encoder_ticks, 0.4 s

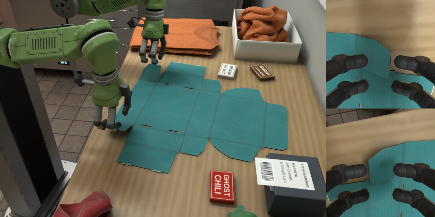R joints -4 -45 83 63 52 -125 -40, 401 -140 53, 1 14 -99, 1 99 14, 30, tips 18 -23 130, 18 23 130, -18 23 130, -18 -23 130. L joints 4 -32 60 82 64 -143 -35, 402 184 52, 0 -14 -99, 1 99 -14, 30, tips 18 23 131, 18 -23 131, -18 -23 131, -18 22 130. Torso joints 819. Base. Camera 709 -727 613, -22 75 -63, 96 28 0
2001,1536,2995,2768,2639,624,1593,30,18,-23,130,18,23,130,-18,23,130,-18,-23,130,2091,1685,2734,2976,2780,424,1646,30,18,23,131,18,-23,131,-18,-23,131,-18,22,130,819,0,0,2048

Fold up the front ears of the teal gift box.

2010,1538,2984,2766,2634,642,1571,29,18,-23,130,18,23,130,-18,23,130,-18,-23,131,2098,1689,2720,2972,2773,445,1625,30,18,23,131,18,-23,131,-18,-23,131,-18,23,131,820,0,0,2048
